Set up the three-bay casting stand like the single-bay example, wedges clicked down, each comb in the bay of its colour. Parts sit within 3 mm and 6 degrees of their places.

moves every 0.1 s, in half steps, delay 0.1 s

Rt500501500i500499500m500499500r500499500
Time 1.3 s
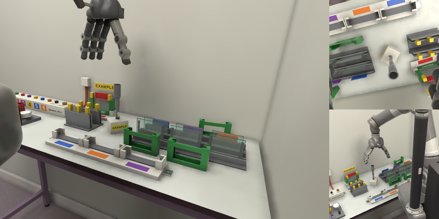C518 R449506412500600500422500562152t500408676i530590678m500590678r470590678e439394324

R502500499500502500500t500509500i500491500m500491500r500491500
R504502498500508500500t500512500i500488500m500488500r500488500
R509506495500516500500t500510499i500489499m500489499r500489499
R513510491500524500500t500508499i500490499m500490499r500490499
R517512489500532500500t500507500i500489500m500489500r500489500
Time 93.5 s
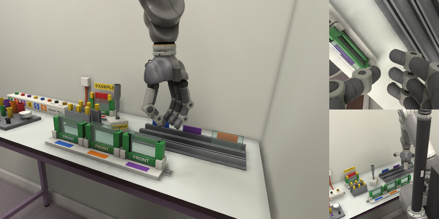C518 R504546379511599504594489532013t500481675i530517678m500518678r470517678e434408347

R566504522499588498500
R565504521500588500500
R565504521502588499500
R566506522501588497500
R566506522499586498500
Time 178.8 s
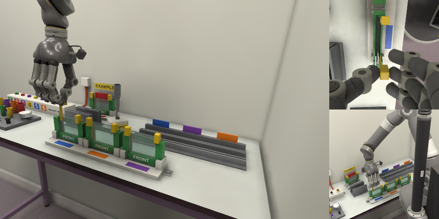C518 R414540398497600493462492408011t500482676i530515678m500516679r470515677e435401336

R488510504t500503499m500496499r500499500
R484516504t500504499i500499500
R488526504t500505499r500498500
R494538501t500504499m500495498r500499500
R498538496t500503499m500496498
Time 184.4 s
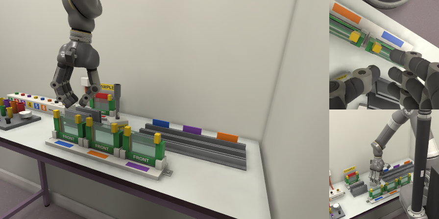C518 R431541398488599500401488501012t500481676i530517678m500517678r470517678e437399331

R560504512501594497500
R560504512501594497500
R560504512500592500500
R561506514500592500500
R560506512499594498500
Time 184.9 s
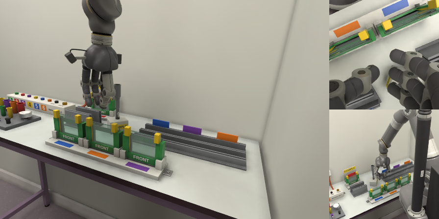C518 R448542401493599509440489579013t500481676i530517678m500517678r470518678e436399332

R558506513499594498500e476510524
R559506514499594498500e474514529
R561506514499594498500e478516532
R561506514500594500500e480520535
R561506514500594500500
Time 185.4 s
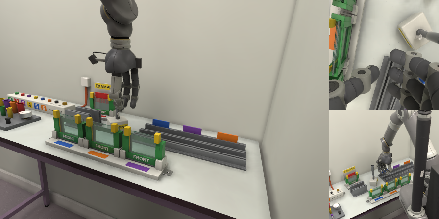C518 R465544405503600510526490596014t500481676i530517678m500517678r470518678e431403339

R561506514499594498500
R561506514499594498500
R561506514500594500500
R561506514500594500500
R562506515500592500500
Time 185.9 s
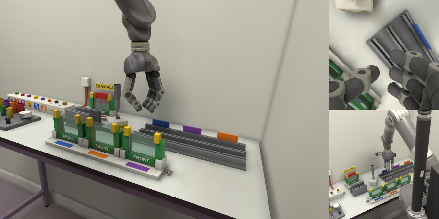C518 R482545409508600504592491538014t500481676i530517678m500517678r470518678e426411352

R562508515500592500500
R561508514500594500500
R561510514500594500500
R564510514502594499500
R564512514502594499500
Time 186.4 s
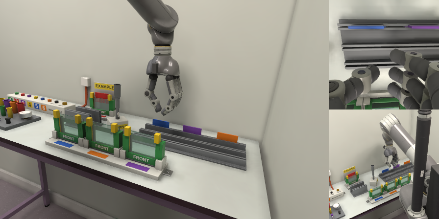C518 R501548413506600495582492443014t500481676i530517678m500517678r470518678e428430368

R563514513500592500500e528574542
R563516513500592500500
R563520513502594499500
R563524513502592499500
R557528511502586499500
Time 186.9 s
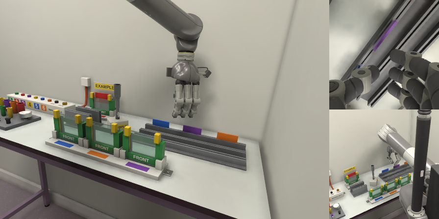C518 R517551416501600491514491401014t500481676i530517678m500517678r470518678e437447376

R543534509502564499500
R527534504502540499500
R512520501502518499500
hold
hold
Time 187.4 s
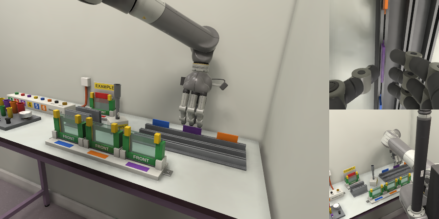C518 R527559418496600493463492407014t500481676i530517678m500517678r470518678e447460378

hold
R500500500500500500500
R500504500
R501514497499500498500
R501524497
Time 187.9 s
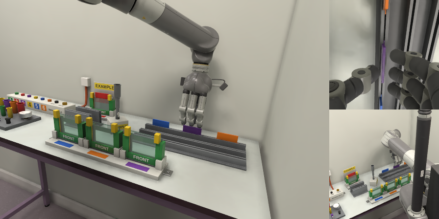C518 R527560418497600493463492407014t500481676i530517678m500517678r470518678e446461379

R500528500
R503528501
R500524500
R500518500
hold
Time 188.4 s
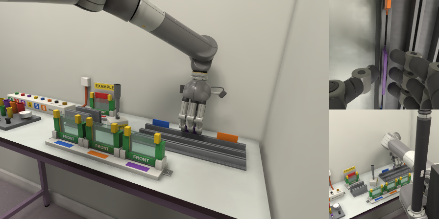C518 R527567418497600493463492407014t500481676i530517678m500517678r470518678e447464379

hold
Rt500505500i500495500m500496500r500496500
Rm500495500r500495500
Rt500505500i500494500r500495500
Rt500505500i500494500m500495500r500495500
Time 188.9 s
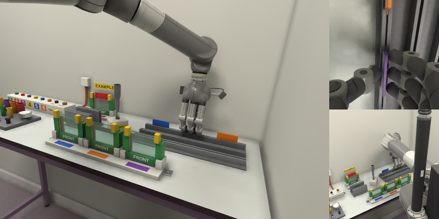C518 R527567418497600493463492407005t500485676i530513678m500513678r470513678e447465379

Rt500505500i500494500m500495500r500495500
Rt500501500i500499500m500495500r500494500
Rt500503498i500497498m500499499r500498499
Rt500508496i500495497m500498498r500497498
Rt500513494i500493497m500496497r500496497
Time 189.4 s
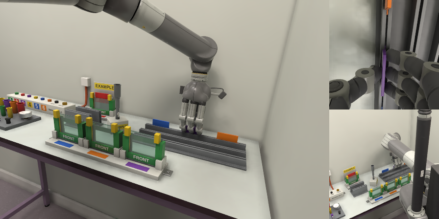C518 R527567418497600493463492407002t500486676i530510678m500511678r470510679e447465379

Rt500513494m500495498r500494497
Rt500512495
hold
hold
R500486500
R500472500
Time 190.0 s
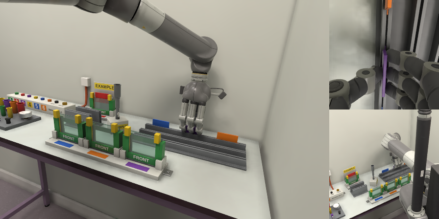C518 R527567418497600493463492407000t500487676i530510678m500511678r470511678e447464379

R499460498
R496456497500494500500
R485454485500470500500
R473456469500442500500e463440490
R464462460498424501500
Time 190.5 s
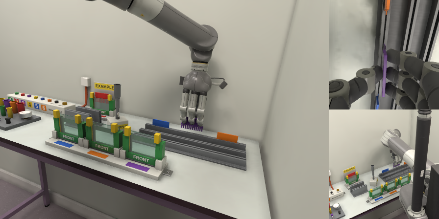C518 R525556416499600493478493403000t500487676i530510678m500511678r470510678e442453377

R458470454498414501500
R458476454498412501500
R457478452497412499500
R457480452497410499500
R458480454498410501500
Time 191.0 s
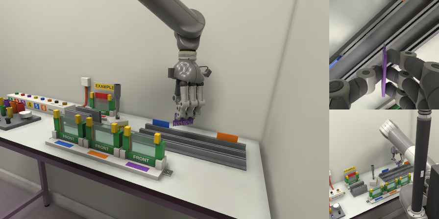C518 R515549404505600493550492414000t500487676i530510678m500511678r470510678e434435370

R460482453498412501500
R459482451497412499500
R457482452499412498500
R458482454500412500500
R460484453498412501500
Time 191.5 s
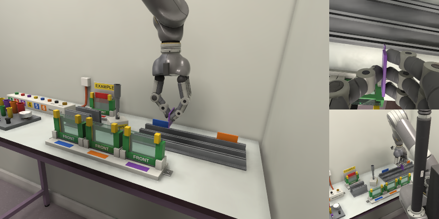C518 R502544390510600500599490490000t500487676i530510678m500511678r470510678e432409348

R460486453498412501500
R460486453498412501500
R460486453500412500500
R462490452500414500500
R464494456500418500500
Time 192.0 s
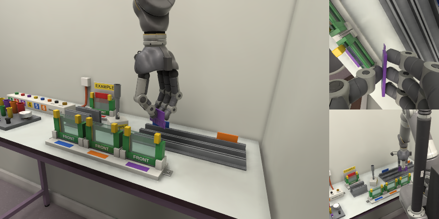C518 R492540379508599507577489563000t500487676i530510678m500511678r470510678e435399331

R472502467500438500500
R483508480498460501500
R491506491498482501500
hold
hold
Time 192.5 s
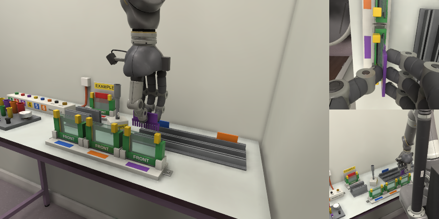C518 R485540371504599510537489592000t500487676i530510678m500511678r470510678e438395321

hold
R501520497499500503500
R500536496497502504500e515514533
R502530499e510512528
R501514506e506508517
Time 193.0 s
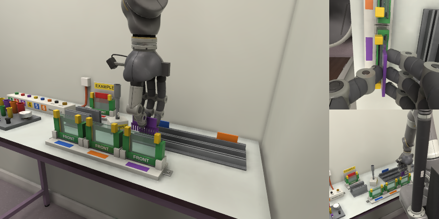C518 R485545370503600508538491592000t500487676i530510678m500511678r470510678e440397326

R501510502e506506511
R502514499501500502500e509506509
R502520499503500505500
R502520499505500509500
R504514498
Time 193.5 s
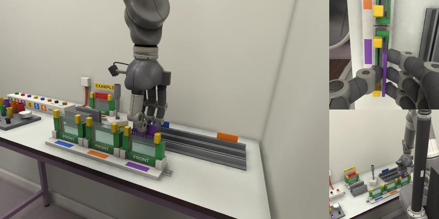C518 R485550371500600510539491592000t500487676i530510678m500511678r470510678e444399328

R504506498
R497504499499500494500
R496508500497500490500
R496506502
hold
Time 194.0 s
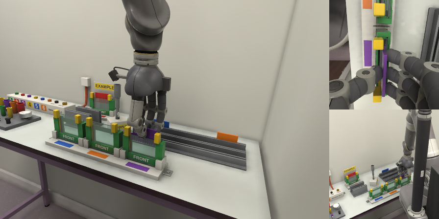C518 R486552371502600510538490592000t500487676i530510678m500511678r470510678e444400330

hold
Rt500508497i500494498m500496499r500496499
Rt500503499i500498499m500499499r500499499
Rt500499500i500501500m500501500r500501500
Rt500498500i500502500m500502500r500502500
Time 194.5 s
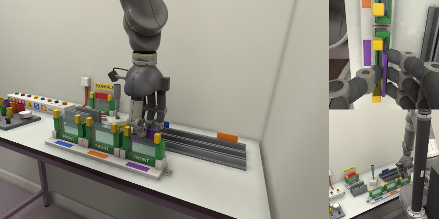C518 R486552371503600509539490592001t500486676i530510678m500511678r470511678e443400330

Rt500497500i500503500m500503500r500503500
Rt500496500i500504500m500504500r500504500
hold
Ri500504500
Ri500502500
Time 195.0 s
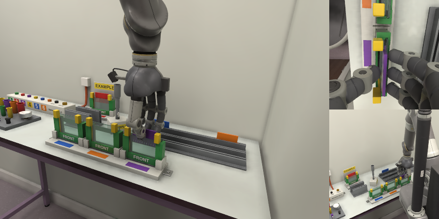C518 R485552371502600509539491592010t500482676i530515678m500515678r470515678e443400330

Rm500501500r500501500
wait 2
R500474500
R504450503500504500500t500499500i500501500m500501500r500501500
R524450512500532500500
R549466524498562501500
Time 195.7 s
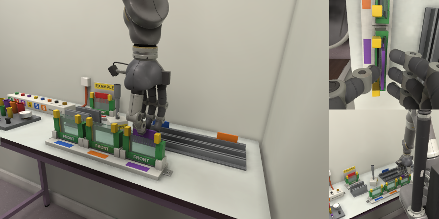C518 R486546371503600509540490591012t500481676i530517678m500517678r470517678e440397327

R565490534498580501500
R570508536497586499500
R570514536499588498500
R570516536499588498500
R570516536500588500500e499560581
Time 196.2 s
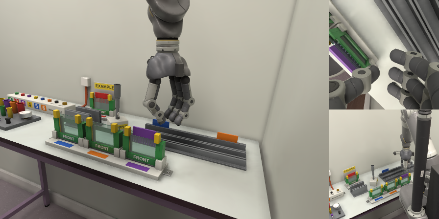C518 R505544380508600503594492533013t500481676i530517678m500517678r470517678e439408344

R570514536502588499500
R570514536501588497500
R572516535499588498500
R572516535500588500500
R572516535502590499500
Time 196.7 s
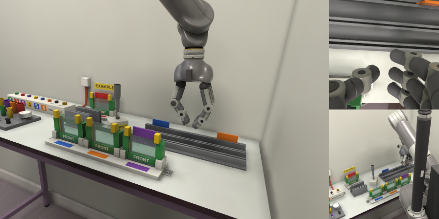C518 R524548390507600495587492451013t500481676i530517678m500517678r470517678e443429364

R572514535502590499500
R572514535500588500500
R572516535500586500500
R572516535501588497500
R571518533501586497500
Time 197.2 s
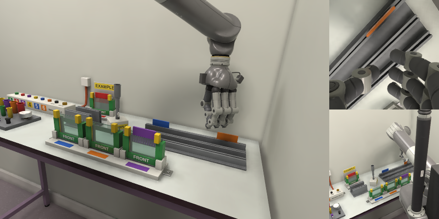C518 R542552399501600491527491404013t500481676i530517678m500517678r470517678e455449372

R566522531502580499500
R549526522502558499500
R531526513504536498500
R513514507504516498500
R504504503502504499500
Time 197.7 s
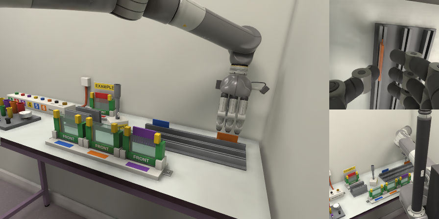C518 R557559406496600492464491407013t500481676i530517678m500517678r470517678e473470369

hold
hold
R499508498502498499500
R500518496504498498500
R501526497
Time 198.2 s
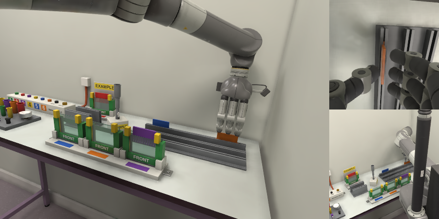C518 R557561406497600493464492407013t500481676i530517678m500517678r470517678e473470369

R500526500
R500526500
R500522500
R500512500
hold
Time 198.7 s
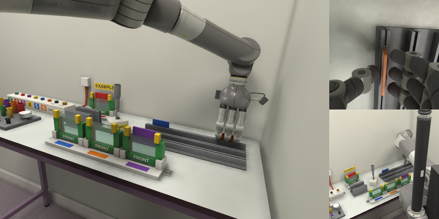C518 R557567406497600494464493407013t500481676i530517678m500517678r470517678e473473370

hold
Rt500506500i500494500m500496500r500495500
hold
Ri500494500m500495500r500495500
Rt500506500i500494500m500495500r500495500
Rt500501500i500498500m500495500r500495500
